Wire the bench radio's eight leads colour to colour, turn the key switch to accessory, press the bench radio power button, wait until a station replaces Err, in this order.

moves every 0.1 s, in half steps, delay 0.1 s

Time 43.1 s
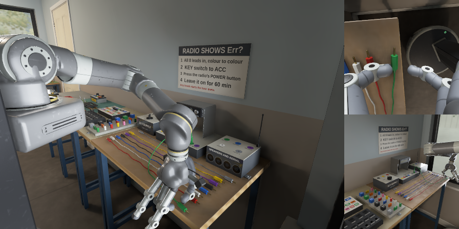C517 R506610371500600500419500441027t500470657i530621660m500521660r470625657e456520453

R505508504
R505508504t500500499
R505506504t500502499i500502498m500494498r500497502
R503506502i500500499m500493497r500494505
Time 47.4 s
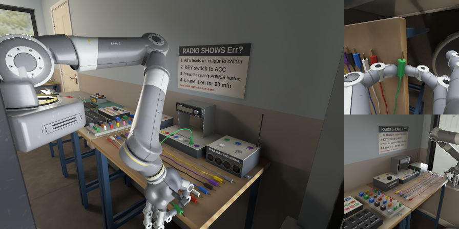C517 R507614371535590525427543447008t500482656i530598674m500513659r470602673e488482424

R487478507494480508500r500495502
R479478511491466516500
R473482512486452522500r500497501
R467486517483442525500
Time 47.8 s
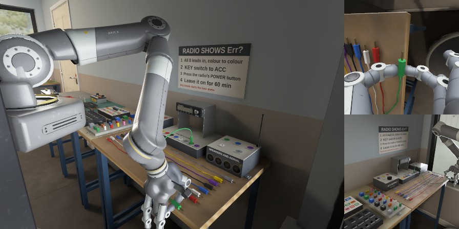C517 R503610373522594526436534431008t500482656i530595676m500513659r470596676e482480431

R463488522484436528500
R463490522484434528500
R459496521482436527500
R455502523482436527500
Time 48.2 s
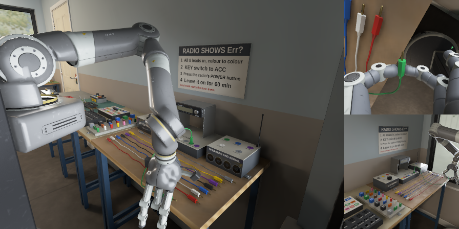C517 R495608377492598516472513405008t500482656i530595676m500513659r470595676e470485445

R448510525481436528500e418556568
R441520525481438528500
R441526525482438527500
R448526525486442525500
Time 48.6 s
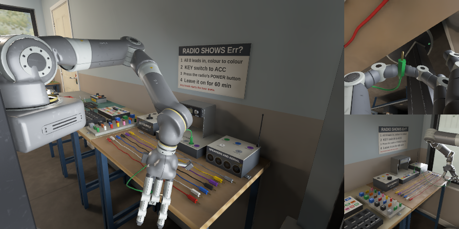C517 R482611382469595492520498402008t500482656i530595676m500513659r470595676e450498458

R469526521489452521500
R490524513491466516500
R499516504494482508500
hold
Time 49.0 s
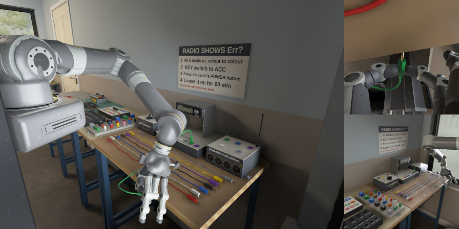C517 R476615385462589474549495413008t500482656i530595676m500513659r470595676e440505462

R500500500
hold
R502500501
R506500505504500495500
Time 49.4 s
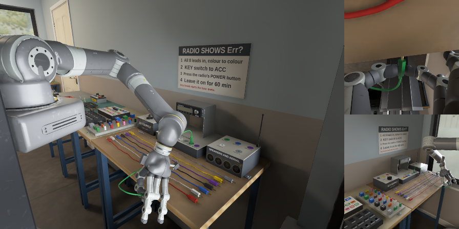C517 R476616385462588472552495414008t500482656i530595676m500513659r470595676e439506463

R511498509504500491500
R513488510501498488500
R514478511497496488500e456494514
R516474512494494485500e450498512
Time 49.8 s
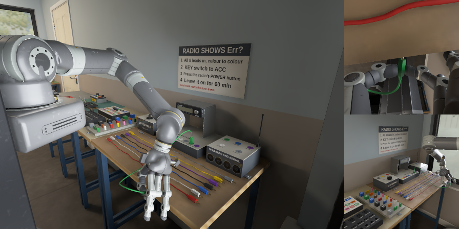C517 R479614387470591472552491415008t500482656i530595676m500513659r470595676e435504464

R517476513494494485500
R519482515494496485500
R518488516494496485500
R517492518494494485500
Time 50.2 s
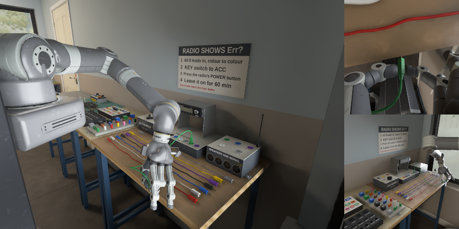C517 R483610390480592467554482417008t500482656i530595676m500513659r470595676e427503466

R516494515493496487500
R511494509496498492500
R506492505
R503480502501504498500
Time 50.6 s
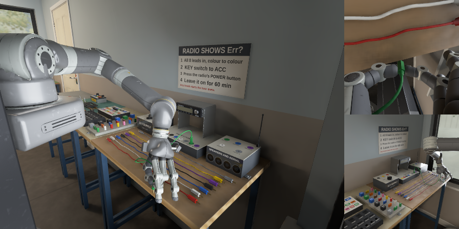C517 R486608392488592464554475420008t500482656i530595676m500513659r470595676e419503467

R506464505501512498500
R524444518501528498500
R543428533504546498500e554438489
R558418542505560496500
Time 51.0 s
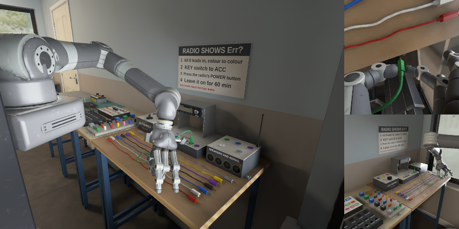C517 R489598396484593467540475412008t500482656i530595676m500513659r470595676e422497467

R563414546504566498500
R565412547504568498500
R565416547505568496500
R568426552505568496500e562436459
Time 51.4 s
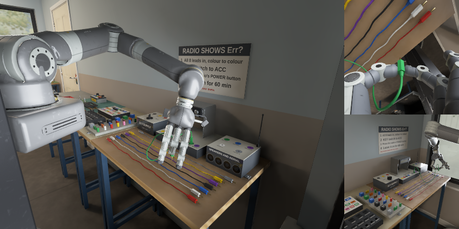C517 R505577408473595483485479403008t500482656i530595676m500513659r470595676e440475458

R573440556505568496500
R579458561506568495500
R584474564506568495500
R585480567506568495500
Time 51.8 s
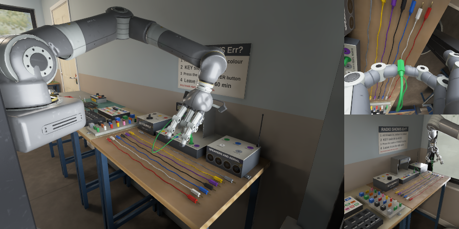C517 R522567421472596501438483424008t500482656i530595676m500513659r470595676e453465449

R583482569506566495500
R583482569506566495500
R584482572506568495500e533502477
R584484572506568495500
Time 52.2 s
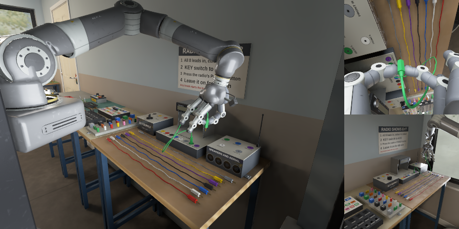C517 R541562437480597516407487464008t500482656i530595676m500513659r470595676e463464442

R582486570505566494500
R583490569506562492500
R581502569506556495500t500506497i500499500m500492496
R569532561505538496500
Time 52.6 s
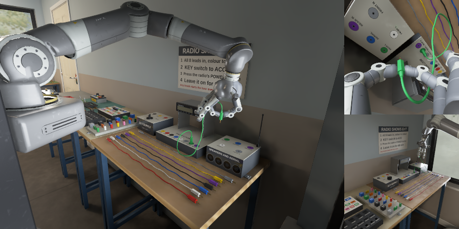C517 R560560452494596525401491511008t500482656i530595676m500513659r470595676e469467439

R554562544502518497500
R532578527
R512580514
R502568507
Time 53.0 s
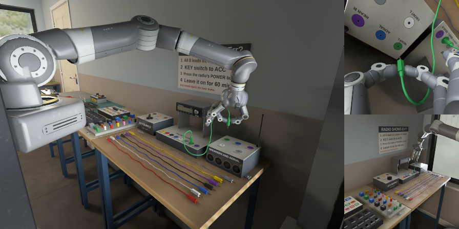C517 R568573458496596526402491519008t500482656i530594676m500513659r470595676e475477437

R500550503
R500528500t500506498m500489495
hold
hold
